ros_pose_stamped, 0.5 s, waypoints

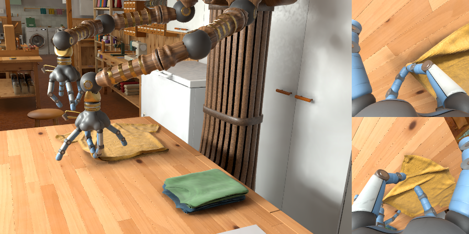R 813 -85 1027, -1 0 -100, -100 9 1, 40, tips 0 -30 178, 140 0 161, 0 30 179, -140 0 161. L 804 231 896, 0 0 -100, 11 -99 0, 0, tips 0 0 172, 140 0 160, 2 -17 176, -138 0 161. Base. Camera 1242 1494 1440, -52 -80 -28, -84 54 3
right_pose: {position: {x: 0.8125, y: -0.0847, z: 1.0268}, orientation: {x: 0.673, y: -0.739, z: -0.002, w: 0.003}}
right_gripper: {position: 0.0397}
right_thumb: {thumb_x: 0.0000, thumb_y: -0.0295, thumb_z: 0.1785}
right_index: {index_x: 0.1398, index_y: -0.0002, index_z: 0.1606}
right_middle: {middle_x: 0.0001, middle_y: 0.0298, middle_z: 0.1791}
right_ring: {ring_x: -0.1400, ring_y: 0.0003, ring_z: 0.1607}
left_pose: {position: {x: 0.8039, y: 0.2314, z: 0.8957}, orientation: {x: -0.999, y: -0.053, z: -0.001, w: 0.002}}
left_gripper: {position: 0.0000}
left_thumb: {thumb_x: 0.0000, thumb_y: -0.0003, thumb_z: 0.1718}
left_index: {index_x: 0.1402, index_y: -0.0002, index_z: 0.1604}
left_middle: {middle_x: 0.0018, middle_y: -0.0173, middle_z: 0.1756}
left_ring: {ring_x: -0.1383, ring_y: -0.0003, ring_z: 0.1615}
base: {forward: 0.0000, left: 0.0000, turn_left: 0.000}

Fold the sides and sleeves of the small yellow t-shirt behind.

right_pose: {position: {x: 0.8297, y: -0.0837, z: 0.9685}, orientation: {x: 0.670, y: -0.743, z: -0.004, w: 0.002}}
right_gripper: {position: 0.0401}
right_thumb: {thumb_x: 0.0000, thumb_y: -0.0301, thumb_z: 0.1794}
right_index: {index_x: 0.1396, index_y: -0.0002, index_z: 0.1608}
right_middle: {middle_x: 0.0001, middle_y: 0.0301, middle_z: 0.1792}
right_ring: {ring_x: -0.1400, ring_y: 0.0003, ring_z: 0.1608}
left_pose: {position: {x: 0.8034, y: 0.2320, z: 0.8966}, orientation: {x: -0.999, y: -0.048, z: 0.001, w: 0.000}}
left_thumb: {thumb_x: 0.0000, thumb_y: -0.0099, thumb_z: 0.1644}
left_index: {index_x: 0.1393, index_y: -0.0002, index_z: 0.1606}
left_middle: {middle_x: 0.0002, middle_y: -0.0063, middle_z: 0.1697}
left_ring: {ring_x: -0.1399, ring_y: -0.0003, ring_z: 0.1600}
base: {forward: -0.0002, left: -0.0005, turn_left: 0.000}
